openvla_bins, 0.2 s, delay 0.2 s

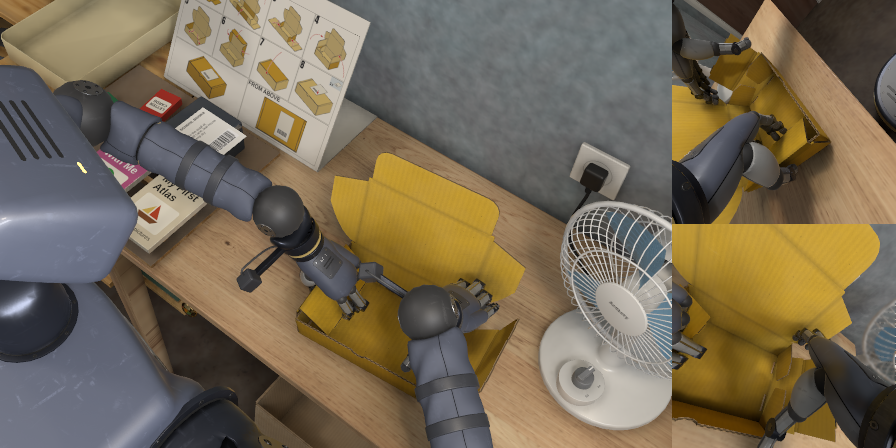R 153 164 1149, -8 62 78, 63 -57 52, 96, tips 15 -37 107, 21 130 107, 4 130 108, -12 129 106, -31 122 86. L -16 116 1238, -7 34 94, -84 -53 13, 51, tips 15 -23 124, 23 -91 125, 5 -87 123, -10 -40 63, -22 -39 57. Base. Camera 1116, 1 -60 -80

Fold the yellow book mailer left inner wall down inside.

128 130 128 128 127 127 255 128 131 130 128 126 129 128 126 130 128 126 129 128 127 129 128 128 128 128 128 128 95 128 128 128 128 128 128 128 128 128 128 128 128 128 128 128 128 128 128
